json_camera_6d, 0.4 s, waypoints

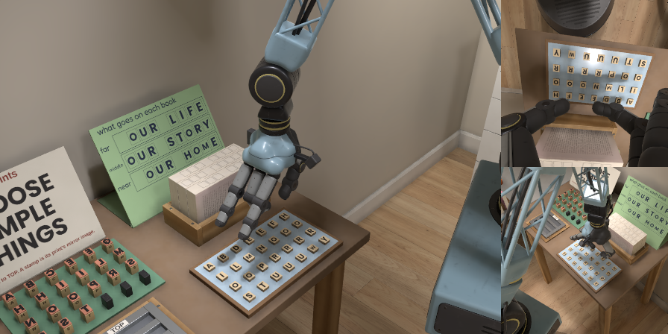R 47 75 1159, 1 84 54, -66 41 -63, 36, tips 0 -36 160, 30 123 158, 0 23 160, -30 123 158. Camera 1608, -2 -83 -56
{"arm": {"position": [0.047, 0.075, 1.159], "rotation": [0.751, 0.352, -0.559, -0.661, 0.411, -0.628], "gripper": 0.036, "thumb": [0.000, -0.036, 0.160], "index": [0.030, 0.123, 0.158], "middle": [0.000, 0.023, 0.160], "ring": [-0.030, 0.123, 0.158]}}

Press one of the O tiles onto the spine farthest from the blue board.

{"arm": {"position": [0.050, 0.119, 1.190], "rotation": [0.722, 0.370, -0.585, -0.692, 0.390, -0.608], "gripper": 0.023, "thumb": [0.000, -0.026, 0.158], "index": [0.030, 0.125, 0.157], "middle": [0.000, 0.019, 0.160], "ring": [-0.030, 0.125, 0.157]}}
